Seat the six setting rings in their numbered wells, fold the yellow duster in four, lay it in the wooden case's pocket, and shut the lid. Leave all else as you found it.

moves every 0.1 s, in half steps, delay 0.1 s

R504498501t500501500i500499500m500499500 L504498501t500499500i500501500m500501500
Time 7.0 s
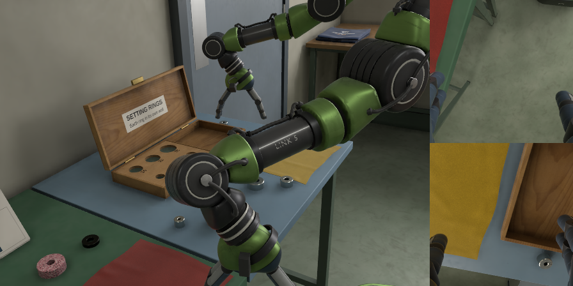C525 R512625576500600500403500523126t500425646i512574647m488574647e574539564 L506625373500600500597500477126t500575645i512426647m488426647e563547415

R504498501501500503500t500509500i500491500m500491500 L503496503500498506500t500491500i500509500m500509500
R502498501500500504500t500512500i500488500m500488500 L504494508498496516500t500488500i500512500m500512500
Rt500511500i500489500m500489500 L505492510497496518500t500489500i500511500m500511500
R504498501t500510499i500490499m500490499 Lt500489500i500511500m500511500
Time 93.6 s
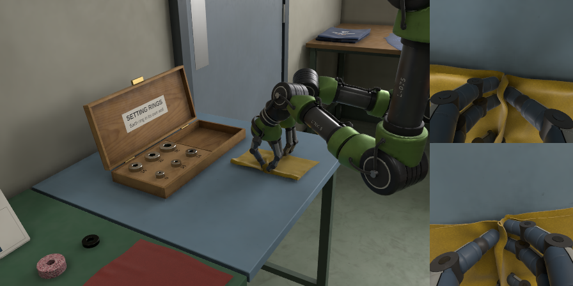C525 R541648549497600497582501443002t500489646i512510646m488506648e641606534 L528648530502600504414500551002t500511646i512489647m488494648e584606445

Rt500501500i500495500 Lt500500499i500506500
hold
Rt500502499i500499500m500498499 Li500503500
Rt500510496i500495498m500492497 Lt500492497i500505498m500508497
Rt500517492i500489495m500486494 Lt500484492i500511494m500514493
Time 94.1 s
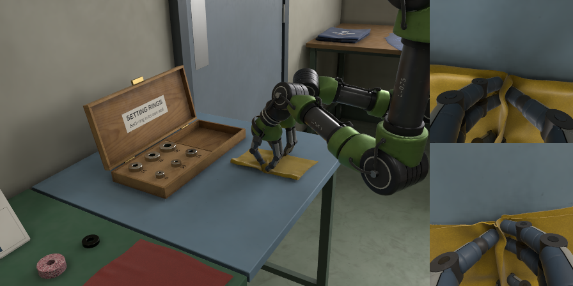C525 R541647549497600497582501443001t500489646i512507647m488507647e641606534 L528648530502600503414500551001t500512646i512493647m488494647e584606445

Rt500522488i500485492m500482491 Lt500478489i500515492m500518491
hold
Rt500520489i500486493
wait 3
R504486501501500503500 L501486498503500503500
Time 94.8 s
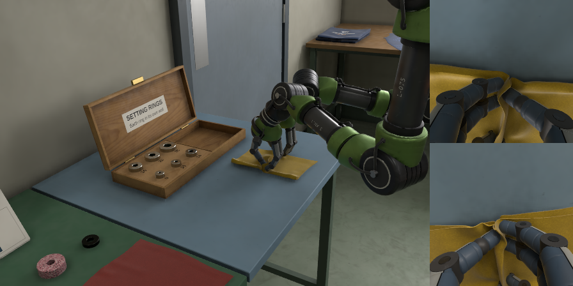C525 R540648549497600497582501443000t500491645i512506645m488506647e641606534 L528648530502600503414500551000t500509644i512495646m488495647e584606445

R504466501504500506500 L501466498505500508500
R504440501508500512500 L501440498508500514500t500482490
R502424501510500514500 L501422496509500516500
R499414502511500517500 L498414499509500516500
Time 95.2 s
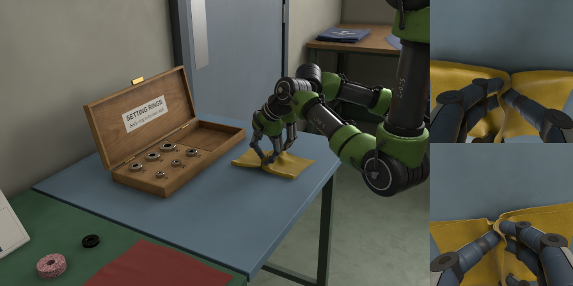C525 R540639549491600500582507443000t500491645i512506645m488505646e643606534 L528640530496600508414493551000t500508644i512495646m488495647e586606443

R495414507511500517500 L493412502511500517500
R489416511511500517500 L486414508511498517500
R482418515510502514500 L481416512511498515500
R478418518510502514500 L477418515510498514500
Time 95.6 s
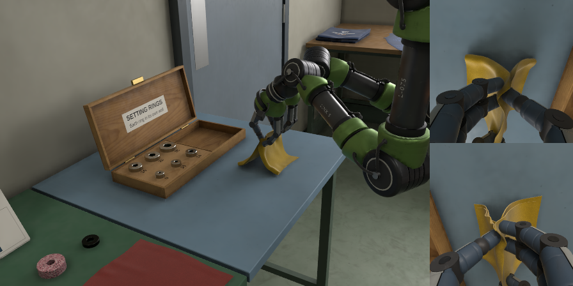C525 R538624551481598507580519444000t500491645i512506645m488505646e642606534 L526624532486598514416481550000t500508644i512495646m488495647e585606444

R475418521510502514500 L474420518510498514500
R467422526509502516500 L466422523510496514500
R458432533510502514500 L455430530510498514500
R441450544507500511500 L440448541507498511500
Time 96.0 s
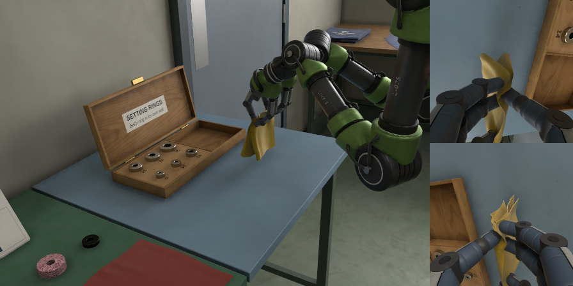C525 R532611555473595512577529444000t500491645i512506645m488505646e636606534 L520611536478595520417471547000t500508644i512495646m488495647e582606451

R428470556505500508500 L427470552505498508500
R419486563 L418486559
R415496566502500505500 L414496564502500505500
R415498566 L412498563502500505500
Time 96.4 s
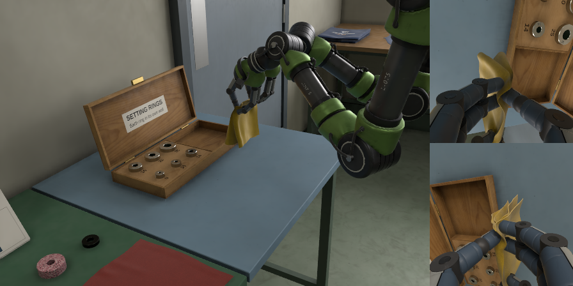C525 R520607564470594514577533445000t500491645i512506645m488505646e627604536 L508607545475594522418467546000t500508644i512495646m488495647e576604459

R415500566502500505500 L413500561
R415500566 L413500561503500503500
R416502565503502503500 L413500561503500503500
R416502565 L413500561
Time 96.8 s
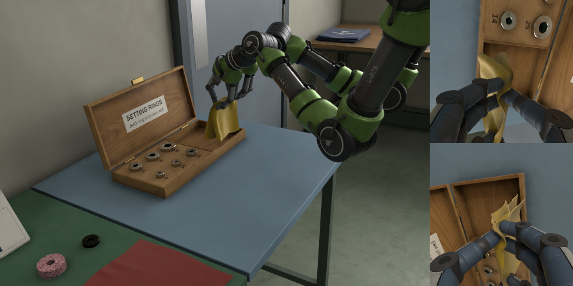C525 R505608576468594515576535445000t500491645i512506645m488505646e614600540 L493607557473594523418465546000t500508644i512495646m488495647e567600470

R416502565503500503500 L415502562503500503500
R419504562 L419504557
R426508555 L423508552503500503500
R432510549501500503500 L429510546
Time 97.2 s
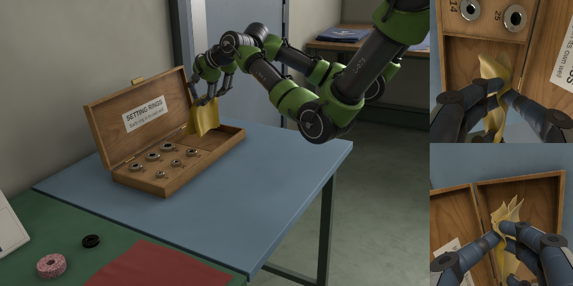C525 R488609588467593516576536446000t500491645i512506645m488505646e599592547 L476609569472593523419464546000t500508644i512495646m488495647e556591483

R436514544 L433514541
R440516541 L439516537
R445516539 L442516534
R451514533 L448516530
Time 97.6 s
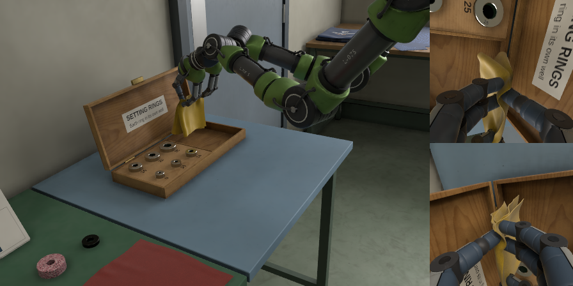C525 R477612596467593516576536446000t500491645i512506645m488505646e590585551 L465612577472593524419463546000t500508644i512495646m488495647e548583489

R460512528 L457512524
R474508518 L474508514
hold
L498498499
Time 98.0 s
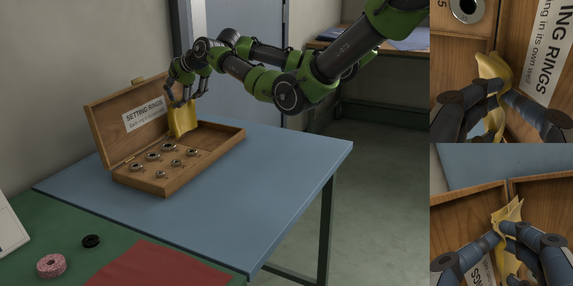C525 R471614600467593516576537446000t500491645i512506645m488505646e585580554 L459614581471593524419463546000t500508644i512495646m488495647e545579492

hold
hold
hold
hold
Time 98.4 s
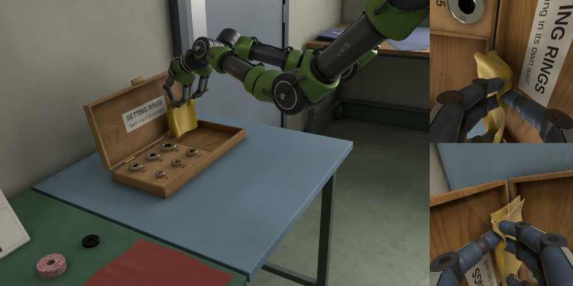C525 R471614600466593516575537446000t500491645i512506645m488505646e585580554 L459614581471593524419463546000t500508644i512495646m488495647e544579493

R515506493 L512508490
R527516485 L526516482
R541528475 L540528474
R545532472 L544532469
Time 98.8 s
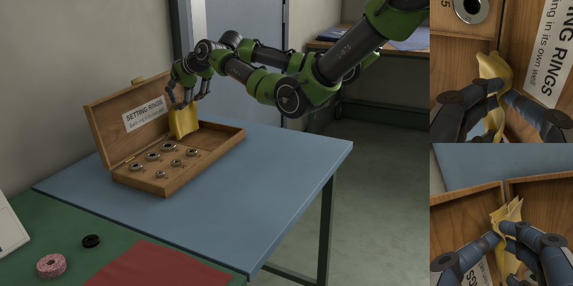C525 R474616598466593516575537446000t500491645i512506645m488505646e589584552 L462616579471593524419463546000t500508644i512495646m488495647e547582490

R547538473 L545538470498500499500
R544542474499500497500 L543542471
R541546475 L540544472497500497500
R539548476497500497500 L538548474
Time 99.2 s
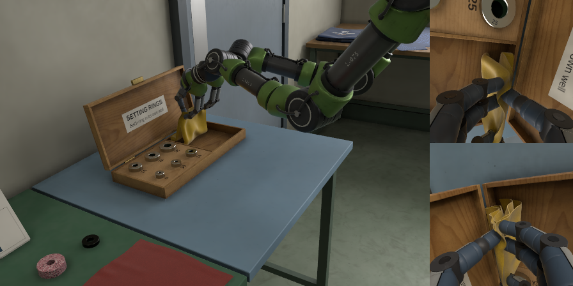C525 R482624593467593516576536446000t500491645i512506645m488505646e596590549 L470624574472593524419464546000t500508644i512495646m488495647e553589485

R539548476497500497500 L538548474498500495500
R538544478498500495500 L538546474498500495500
R538544478496500494500 L537542475496500494500
R536540477496500494500 L535542475496500494500
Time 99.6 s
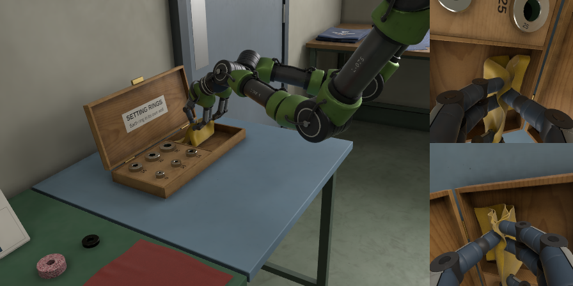C525 R488632589469594514577533445000t500491645i512506645m488505646e602594547 L476632569475594522418467547000t500508644i512495646m488495647e557593480

R536540477495500492500 L534540477494500493500
R536538479495500492500 L533538476495500492500
R533536480495500492500 L532536478495500492500
R530532483496500494500 L527532480496500492500
